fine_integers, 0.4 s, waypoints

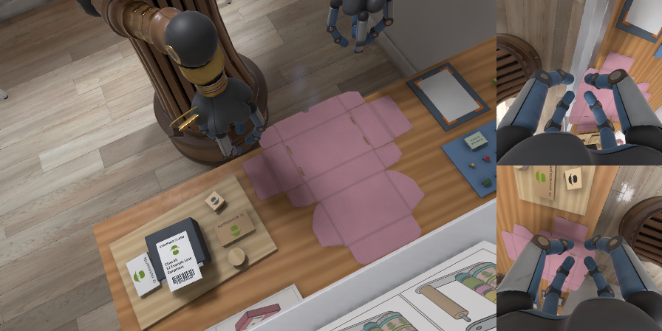R 573 -205 953, 22 1 -98, -69 71 -15, 36, tips 0 -28 179, 27 0 179, 0 28 179, -27 0 179. L 569 208 949, 21 0 -98, 70 70 15, 35, tips 0 28 179, 28 0 178, 0 -27 179, -28 0 179. Base. Camera 846 -347 1601, -30 17 -94, 66 75 -7
57292,-20451,95309,-11109,27099,-1105,3569,0,-2769,17887,2710,0,17877,-1,2761,17867,-2728,-1,17853,56858,20831,94863,11350,27166,1179,3546,0,2765,17871,2771,21,17848,-1,-2741,17885,-2751,31,17853,0,0,0

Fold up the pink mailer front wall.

56970,-20855,94967,-11171,27208,-1159,3585,0,-2814,17924,2746,2,17892,-1,2734,17893,-2824,-1,17889,56849,20826,94870,11351,27167,1194,3585,0,2745,17863,2770,1,17829,-2,-2776,17833,-2825,10,17835,0,0,0
